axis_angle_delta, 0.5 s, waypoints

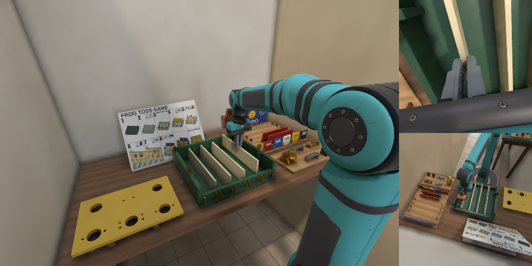R 559 -142 909, 0 1 -100, 2 100 1, 7. Base. Camera -72 333 1354, 83 -36 -43, -43 -90 -6

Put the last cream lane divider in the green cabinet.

position: 0.0 0.0 -2.8; rotation: 0.38 0.92 0.00 0.1; gripper: 2.7
base: 0.0 0.0 0.0
